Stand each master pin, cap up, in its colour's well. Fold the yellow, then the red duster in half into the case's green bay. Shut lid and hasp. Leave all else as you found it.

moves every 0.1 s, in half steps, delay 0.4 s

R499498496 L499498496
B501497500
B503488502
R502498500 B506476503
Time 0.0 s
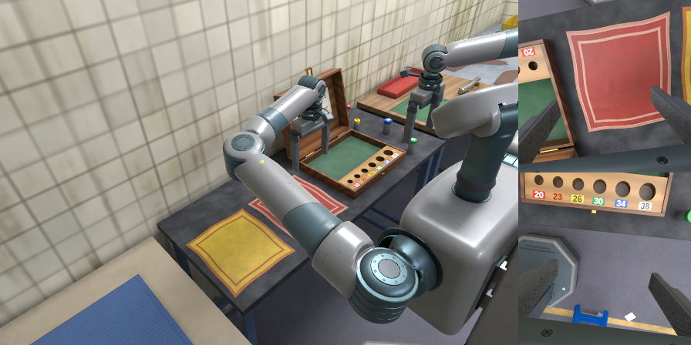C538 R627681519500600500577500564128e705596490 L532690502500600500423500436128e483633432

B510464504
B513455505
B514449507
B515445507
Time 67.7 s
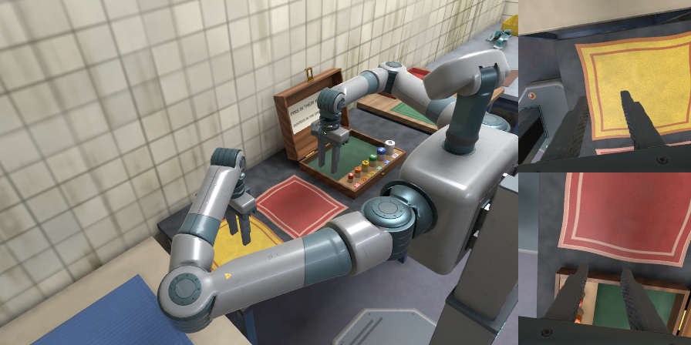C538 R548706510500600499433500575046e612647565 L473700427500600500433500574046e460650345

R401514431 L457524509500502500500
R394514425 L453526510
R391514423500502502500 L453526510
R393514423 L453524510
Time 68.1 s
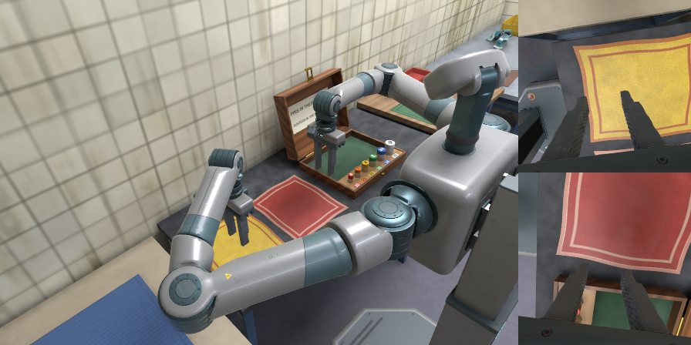C538 R545706507500600499433501574046e608647564 L472701427500600500433500574046e460650345

R393514423 L455524510500502502500
R391514423 L453524510
R391514423e403504408 L453524510
R391514423e405502400 L453524510
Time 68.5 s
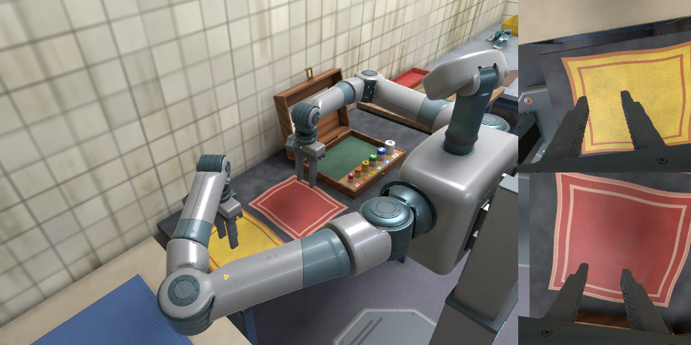C538 R525709494501600500434501575046e589649554 L463706429501600500433501575046e459652345

R394514425500502502500e413502398 L455524510
R403514431 L457524511500502502500
R416510442 L463518510
R445506463 L477512505
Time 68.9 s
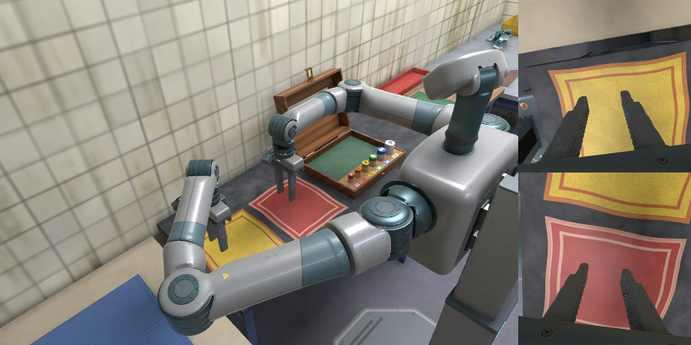C538 R509712483501600500434501575046e572650540 L456710430501600500434501575046e459653346

R473502481 L490504502
hold
hold
hold
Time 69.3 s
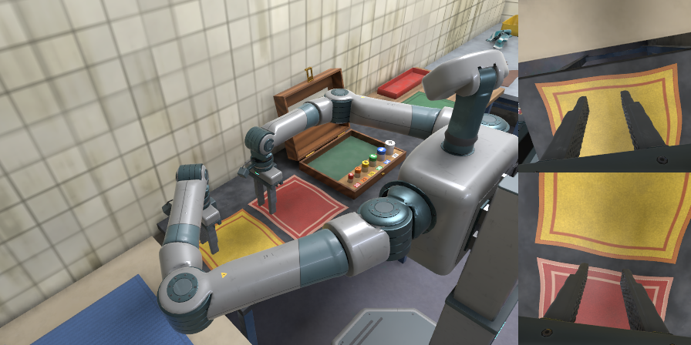C538 R491714470501600500435501576046e559650524 L447714432501600500435500576046e458655348

R502498500
hold
hold
hold
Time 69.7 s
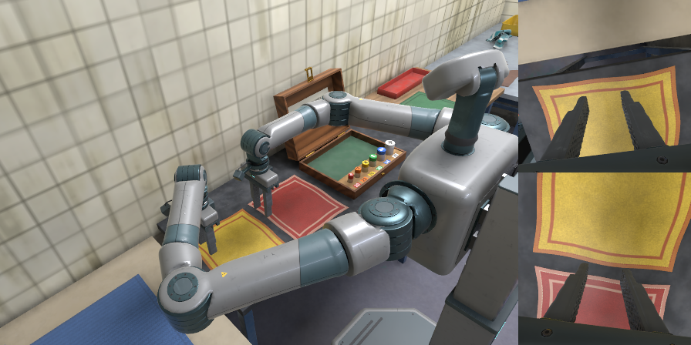C538 R489715469500600500435500576046e557651520 L447715432500600500435500576046e458655349

hold
R504534499 L504534499
R504572499 L504572499
R504606499 L504606499
R502614500e498566490 L504614499
R504594499 L504594499
R504564501 L506564499
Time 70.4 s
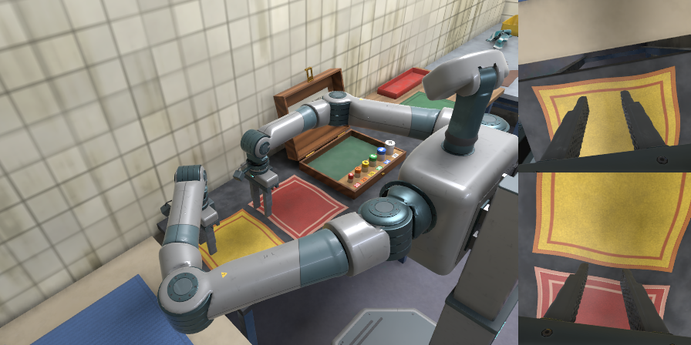C538 R489715469500600500435500576046e557651520 L447715432500600500435500576046e458656348

R504534499 L504532499
R504514501
hold
hold
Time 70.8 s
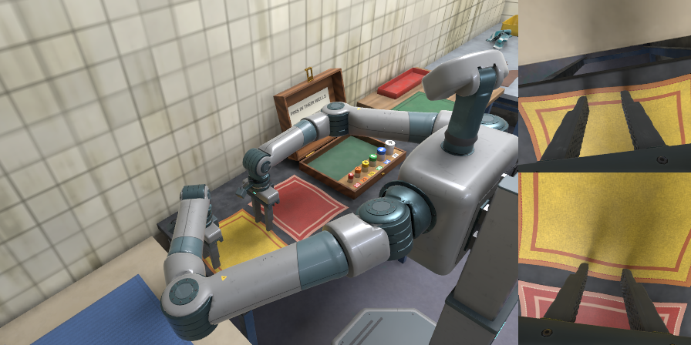C538 R489733469501600500435501576046e557661520 L447733432500600500435501576046e459661348

R502504500500500500490 L502506500500500500490e498496502
R502506500500500500490 L502506502500500500490
R502506500500500500490 L502506500500500500490
R502504500500500500490 L502504502500500500490
